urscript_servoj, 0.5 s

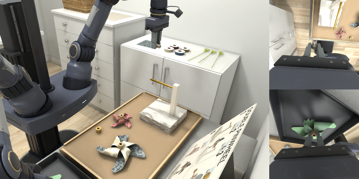R joints 25 40 -9 63 4 86 36, 476 -426 55, -16 39 -91, -93 -37 0, 16. L joints -11 23 6 63 -22 98 7, 494 210 295, 1 0 -100, -12 -99 0, 19. Torso joints 380. Base. Camera 863 -612 600, -42 75 -51, 86 51 3
servoj([0.4411, 0.6991, -0.1649, 1.1045, 0.0716, 1.5072, 0.6315]) # right
rq_move(217) # right
servoj([-0.1833, 0.4052, 0.1127, 1.1063, -0.3881, 1.7189, 0.1236]) # left
rq_move(210) # left
set_torso([0.380])
set_base([0.000, 0.000, 0.0000])

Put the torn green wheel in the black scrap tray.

servoj([0.4410, 0.7001, -0.1645, 1.1054, 0.0718, 1.5053, 0.6321]) # right
rq_move(173) # right
rq_move(255) # left
set_base([0.000, 0.000, 0.0007])
